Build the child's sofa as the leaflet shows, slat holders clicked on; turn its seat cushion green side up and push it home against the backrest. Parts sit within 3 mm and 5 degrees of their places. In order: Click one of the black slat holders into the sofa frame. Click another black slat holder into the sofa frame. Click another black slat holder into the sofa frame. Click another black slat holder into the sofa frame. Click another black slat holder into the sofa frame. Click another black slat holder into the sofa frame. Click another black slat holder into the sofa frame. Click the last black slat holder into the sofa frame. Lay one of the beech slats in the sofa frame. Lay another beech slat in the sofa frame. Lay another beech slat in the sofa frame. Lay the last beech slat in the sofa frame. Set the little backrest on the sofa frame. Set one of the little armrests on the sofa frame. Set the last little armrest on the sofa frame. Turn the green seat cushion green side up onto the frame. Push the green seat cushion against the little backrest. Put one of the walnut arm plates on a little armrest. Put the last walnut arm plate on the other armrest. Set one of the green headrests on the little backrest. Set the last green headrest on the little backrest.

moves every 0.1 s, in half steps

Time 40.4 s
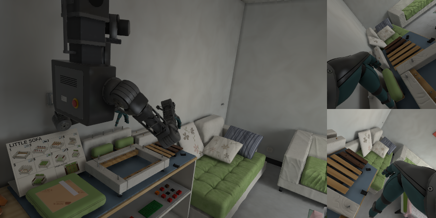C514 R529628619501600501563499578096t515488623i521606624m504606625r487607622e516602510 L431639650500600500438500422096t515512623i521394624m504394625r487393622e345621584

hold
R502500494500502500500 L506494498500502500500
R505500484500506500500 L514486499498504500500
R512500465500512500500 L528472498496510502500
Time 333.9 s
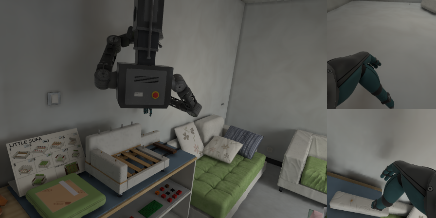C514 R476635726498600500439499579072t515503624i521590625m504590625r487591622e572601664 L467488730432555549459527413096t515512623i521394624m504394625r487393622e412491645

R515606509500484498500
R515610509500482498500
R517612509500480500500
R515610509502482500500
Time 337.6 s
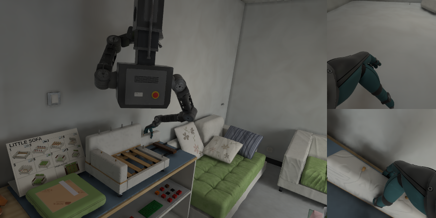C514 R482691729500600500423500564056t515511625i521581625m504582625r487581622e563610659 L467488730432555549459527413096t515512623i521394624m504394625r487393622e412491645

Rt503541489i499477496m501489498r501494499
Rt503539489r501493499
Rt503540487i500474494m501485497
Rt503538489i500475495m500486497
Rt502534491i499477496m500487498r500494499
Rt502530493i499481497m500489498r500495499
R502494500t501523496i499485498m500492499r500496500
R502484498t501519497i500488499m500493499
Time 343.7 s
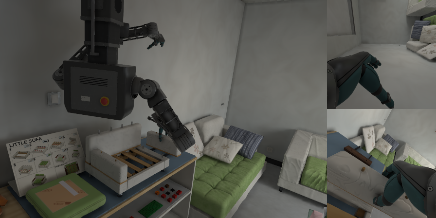C514 R513650621500600500563500578053t515513624i521580626m504580625r487581621e536610519 L485488655464555576422527444096t515512623i521394624m504394625r487393622e396491607

R427506567500498500500
R447512547
R470514526t501525496m500492498r501497500
R489510509
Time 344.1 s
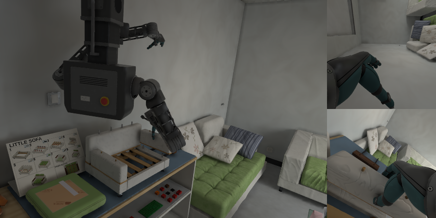C514 R501652631500600500562500578053t515513624i521580626m504580625r487581621e527617530 L484488655464555576422527444096t515512623i521394624m504394625r487393622e396491607

hold
hold
hold
Rt501526495
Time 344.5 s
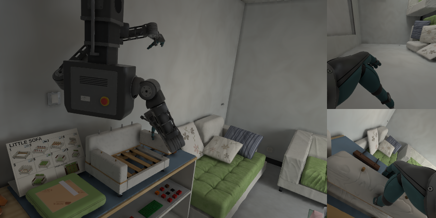C514 R501653632500600500562500578053t515512625i521580626m504580625r488581622e526617531 L484488655464555576422527444096t515512623i521394624m504394625r487393622e396491607

hold
hold
R502498502
hold
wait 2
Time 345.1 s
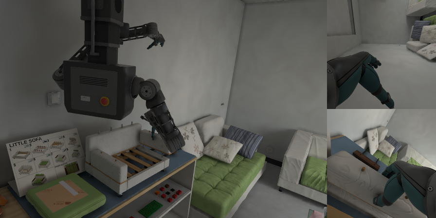C514 R501653632500600500562500578053t515513625i521580626m504580625r488581622e526617531 L484488655464555576422527444096t515512623i521394624m504394625r487393622e396491607

R492500501
R482502505502500502500
R474504506504500504500
R476506506
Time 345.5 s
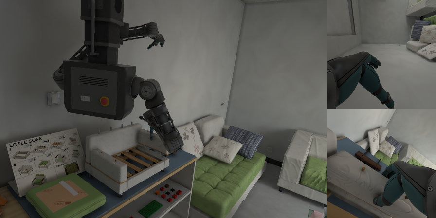C514 R497654633498600502562500578053t515513624i521580626m504580625r488581622e524618531 L484488655464555576422527444096t515512623i521394624m504394625r487393622e396491607

R486510503
R496514502e502500500
R500522500e502498498
R500530500e500500496
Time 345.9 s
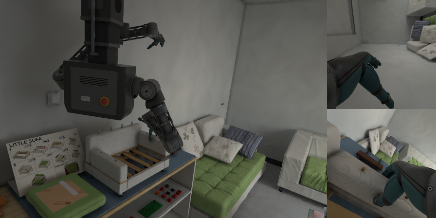C514 R496658633498600502562500578053t515513624i521580626m504580625r488581622e523619531 L485488655464555576422527444096t515512623i521394624m504394625r487393622e396491607

R500534500
R500534500
R500524500
R500516500
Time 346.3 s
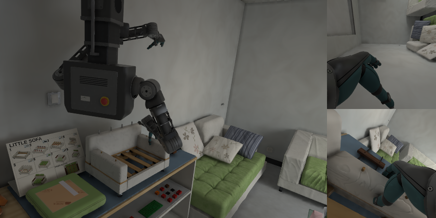C514 R496664633498600502562500578053t515513624i521580626m504580625r488581622e522619530 L484488655464555576422527444096t515512623i521394624m504394625r487393622e396491607

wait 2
R500502500t501520497i500489499m500495499r500498500
R500500500t500507500i500496500m500498500r500499500
Rt500499500i500501500m500501500r500501500
Rt500497500i500503500m500503500r500503500
Rt500496500i500505500m500505500r500506500
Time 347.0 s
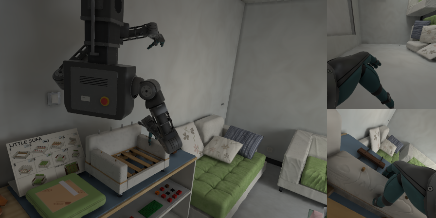C514 R496665633498600502562500578058t515509625i521582626m504582625r488582622e522619530 L484488655464555576422527444096t515512623i521394624m504394625r487393622e396491607

Rt500491500i500511500m500510500r500509500
Rt500493500i500508500m500508500
Rt500496500m500505500
hold
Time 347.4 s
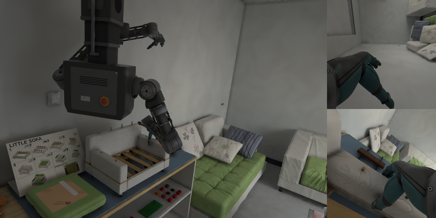C514 R496665633498600502562500578073t515503625i521591626m504591625r488590622e522619530 L484488655464555576422527444096t515512623i521394624m504394625r487393622e396491607

R500494500
R500484500
R502466500
R502448500
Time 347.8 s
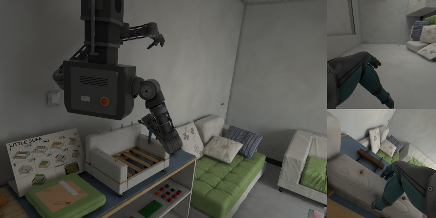C514 R496660633498600502562500578073t515503625i521591626m504591625r488590622e523619530 L484488655464555576422527444096t515512623i521394624m504394625r487393622e396491607

R500436500500496500500
R500432502500490500500
R500440502500482500500t500491500i500510500m500510500r500511500e527484510
R502452502500476500500e536480504
